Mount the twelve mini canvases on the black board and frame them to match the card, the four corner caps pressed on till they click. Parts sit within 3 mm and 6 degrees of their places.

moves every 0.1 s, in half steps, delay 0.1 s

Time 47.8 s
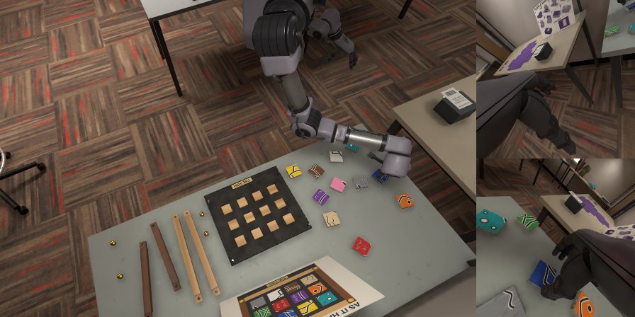C560 R634743370500600500578500563062t515508625i524585625m505585625r489540566l473538560e548687391 L611726509500600500407500537096t515512623i526395624m505394625r484394622l460398603e516664554

R499520498
R499532498502500499500
R499538498t500501500i500498500m500498500
R499534498t500505500i499494500m500495500
R500524500t500508500i499491500m500492500
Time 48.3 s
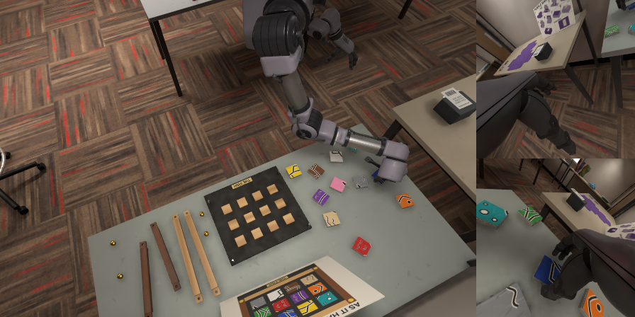C560 R634751370500600501578500563059t515509625i524583625m505584625r489540566l473538560e549686390 L611726509500600500407500537096t515512623i526395624m505394625r484394622l460398603e516664554

R500512500t500511500i499489500m500490500
R500504500t500500499i500499500m500499500
Rt500506499i500498499m500499499r500501499l500500499
Rt501513498i500496499m500496498r500500497l500500497
Rt501517498i499493499m500493498
Rr500500497
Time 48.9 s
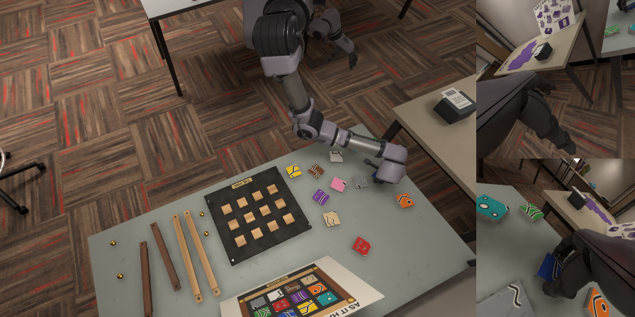C560 R634753370500600500578500563049t515515624i523578625m505578625r489540565l473538559e549686390 L611726509500600500407500537096t515512623i526395624m505394625r484394622l460398603e516664554

R500498500t501517498i499490499m500491499r500500497l500500498
R500490500l500500498
R497480499r500500497l500500498
R487458495500496500500r500501497l500500498
R470442486501492502500
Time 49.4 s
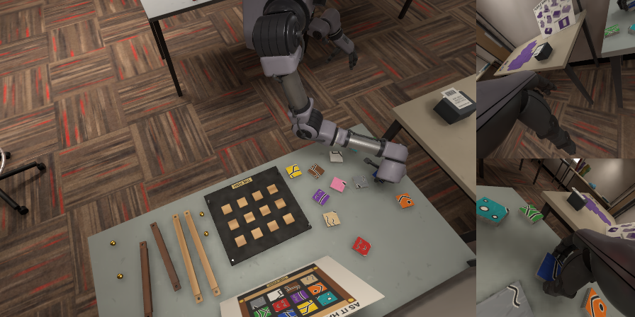C560 R634749369500600500578499563047t515515624i523577625m505577625r489540560l473538555e547687390 L611726509500600500407500537096t515512623i526395624m505394625r484394622l460398603e516664554

R440446471501484502500r500501498l500501498
R411462459500474500500
R387480448500468500500r500501498l500501498
R376496444501464502500
R376500444503464501500
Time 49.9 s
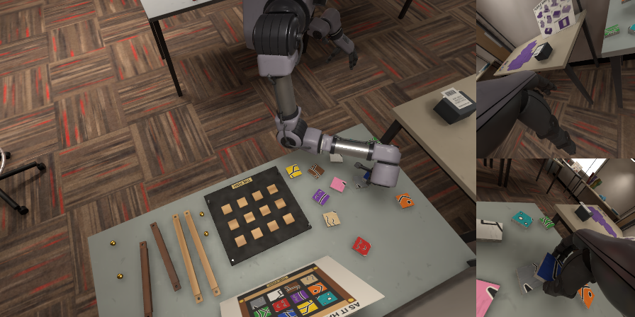C560 R615739361501600500565500576047t515515624i523577625m505577625r488541557l473539553e532689381 L611726509500600500407500537096t515512623i526395624m505394625r484394622l460398603e516664554

R371500442503462501500t502518497r500501499l500501499
R371502442501464502500
R374502443501464502500
R374500443503464501500
R376500442503464501500
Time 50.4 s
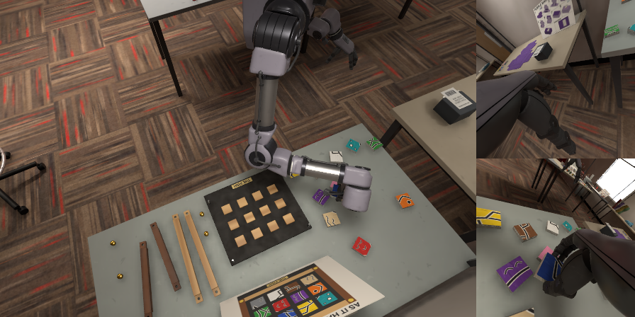C560 R580739346500600500535500594047t515515624i523577625m505577625r488543556l472540551e505682359 L611726509500600500407500537096t515512623i526395624m505394625r484394622l460398603e516664554

R373500441501464502500
R373500441500464500500
R374500443500464500500
R371500442501462502500
R371500442501462502500
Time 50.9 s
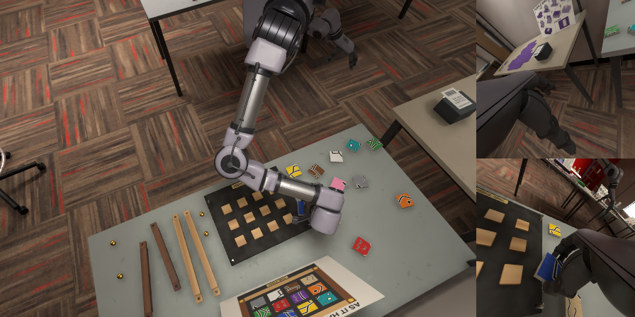C560 R542739329500600500498500600047t515515624i523577625m505577625r488543556l472540551e481656339 L611726509500600499407500537096t515512623i526395624m505394625r484394622l460398603e516664554

R374500443501464502500
R376500444501466502500
R390500451500468500500
R415508462500474500500
R436518473501482502500
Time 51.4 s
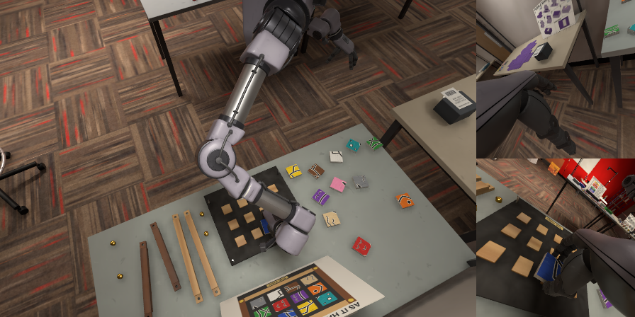C560 R512739315500600500468500595047t515515624i523577625m505577625r488543556l472540551e475640332 L611726509500600500407500537096t515512623i526395624m505394625r484394622l460398603e516664554

R466522486499490503500
R490518496498496501500
R499512498
hold
hold
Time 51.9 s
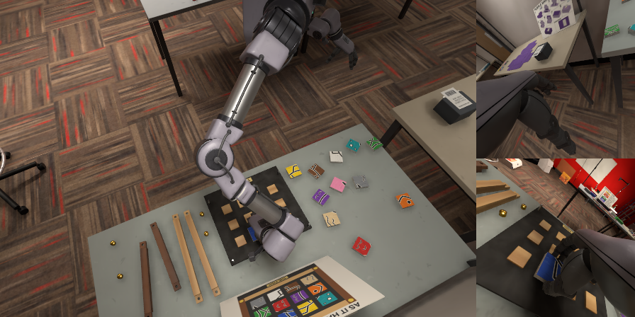C560 R503743311500600500460500592047t515515624i523577625m505577625r488543556l472540551e474644334 L611726509500600500407500537096t515512623i526395624m505394625r484394622l460398603e516664554

R501500502
hold
R501502502
R503506501
R503512503
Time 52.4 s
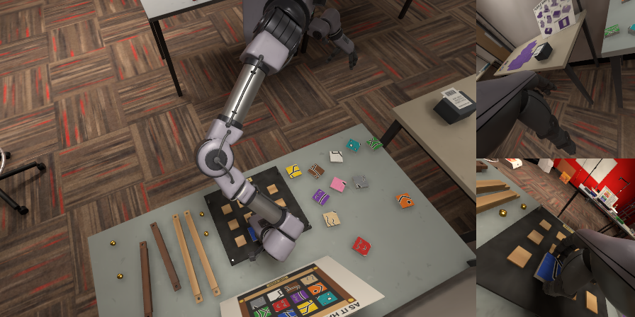C560 R503744312500600500460500592047t515515624i523577625m505577625r488543556l472540551e474645335 L611726509500600500407500537096t515512623i526395624m505394625r484394622l460398603e516664554

R502514504
R501516502
R500516500
R500512500
R500508500t502513498i499493499m500494498
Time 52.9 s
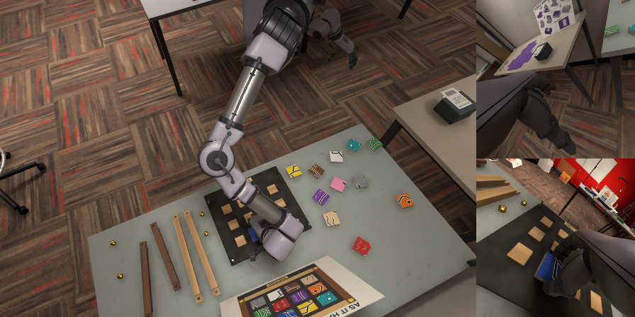C560 R503747312500600500460500592047t515515624i523577625m505577625r488543556l472540551e475650338 L611726509500600500407500537096t515512623i526395624m505394625r484394622l460398603e516664554

R501506502t500504500i500498500m500498500
R501504502t500499500i500501500m500501500
hold
Ri500501500m500501500
Rt500499500i500501500m500501500
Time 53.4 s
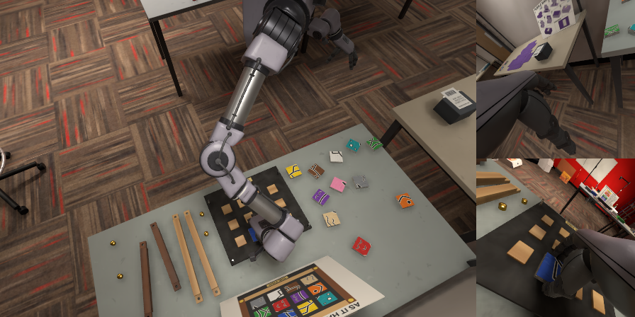C560 R504749312500600500460500592052t515512625i523579625m505579625r488543556l472540551e476652339 L611726509500600500407500537096t515512623i526395624m505394625r484394622l460398603e516664554

Rt500498500i500502500m500502500
Ri500502500m500502500
R500490500
R504478500t500499500i500502500m500502500r500499503l500499502
R518462501500506500500t500496500i500505500m500505500r500499505l500499504
R538452508500514500500t500497500r500499506l500499504
R570464516500524500500r500499506l500499505
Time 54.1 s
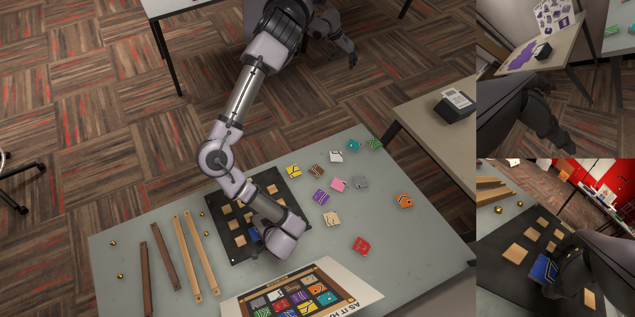C560 R506743313499600500463500593059t515510625i524583625m505583625r488542559l473539554e475646335 L611726509500600500407500537096t515512623i526395624m505394625r484394622l460398603e516664554

R601480522502534499500r500499505l500499504
R620494527502540499500r500499504l500499504
R631498527500544500500
R636502529499544498500
R636502529499544498500
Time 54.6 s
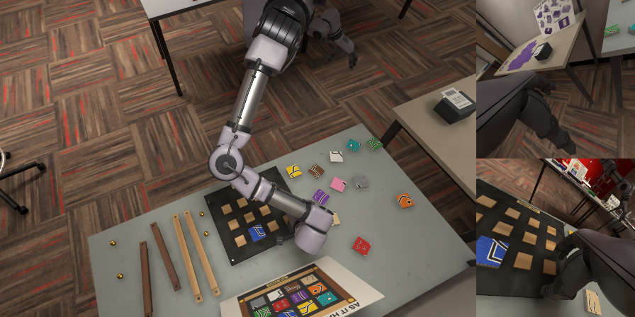C560 R537739319499600500497500600062t515508624i524585625m505585625r489540566l473538559e482653336 L611726509500600500407500537096t515512623i526395624m505394625r484394622l460398603e516664554

R634500528500546500500
R636500529500546500500
R638500528499546498500
R638502528499546498500
R636502529499546498500
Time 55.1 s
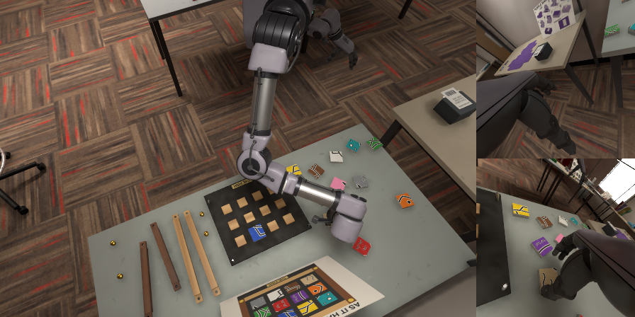C560 R578739328499600501543500590062t515508624i524585625m505585625r489540566l473538559e506675348 L611726509501600500407501537096t515512623i526395624m505394625r484394622l460398603e516664554

R636500529499546498500
R635500527497546499500
R635502527497546499500
R637502531497546499500
R634502530497546499500
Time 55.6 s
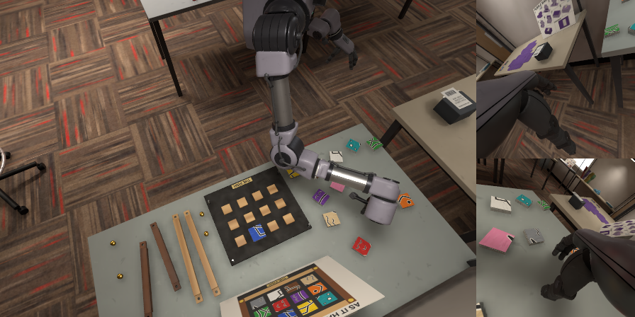C560 R612739335499600501575500566062t515508624i524585625m505585625r489540566l473538559e528682360 L611726509501600500407501537096t515512623i526395624m505394625r484394622l460398603e516664554

R631502527497544499500
R630502525497544499500
R612508524497538499500
R588516519497530499500
R550520511497518499500
